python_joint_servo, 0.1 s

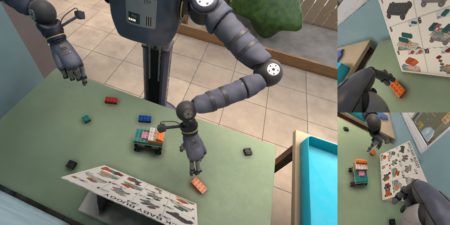R joints 95 64 -93 136 80 -54 21, 397 -130 334, 0 0 -100, 57 82 0, 28, tips 15 17 124, 15 76 126, 7 44 74, -10 40 66, -21 39 60. L joints 55 61 -86 113 25 -80 106, 484 325 118, 0 0 -100, -75 -66 0, 89, tips 15 5 124, 24 -99 126, 6 -99 126, -10 -40 66, -22 -39 60. Torso joints 757. Base. Camera 831 290 883, -58 -11 -81, -29 96 8
right.servo_j([1.654, 1.115, -1.618, 2.366, 1.400, -0.947, 0.359])
right.gripper.move(0.028)
right.move_thumb(0.015, 0.017, 0.124)
right.move_index(0.015, 0.076, 0.126)
right.move_middle(0.007, 0.044, 0.074)
right.move_ring(-0.010, 0.040, 0.066)
right.move_little(-0.021, 0.039, 0.060)
left.servo_j([0.953, 1.056, -1.503, 1.973, 0.442, -1.397, 1.858])
left.gripper.move(0.089)
left.move_thumb(0.015, 0.005, 0.124)
left.move_index(0.024, -0.099, 0.126)
left.move_middle(0.006, -0.099, 0.126)
left.move_ring(-0.010, -0.040, 0.066)
left.move_little(-0.022, -0.039, 0.060)
torso.move(0.757)
base.move(0.000, 0.000, 0.000)

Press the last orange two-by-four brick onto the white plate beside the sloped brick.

right.gripper.move(0.029)
right.move_thumb(0.015, 0.016, 0.124)
right.move_index(0.015, 0.077, 0.126)
right.move_little(-0.021, 0.039, 0.059)
left.servo_j([0.918, 1.012, -1.472, 1.781, 0.467, -1.361, 1.912])
left.gripper.move(0.090)
left.move_ring(-0.010, -0.041, 0.067)
left.move_little(-0.021, -0.040, 0.059)
